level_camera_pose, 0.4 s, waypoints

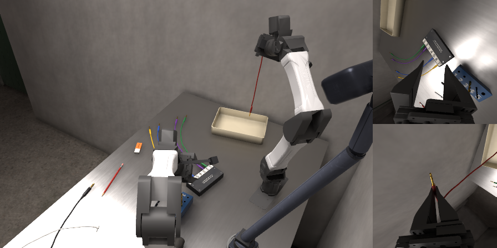R 351 507 1086, 2 44 90, -30 86 -42, 7. L 55 801 752, 33 79 52, -9 58 -81, 50. Camera 933, 2 62 78, 100 -2 0
R588627522502544590470586458007 L514700438533579552491558419050

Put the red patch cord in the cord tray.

R598627516514544588481589458002
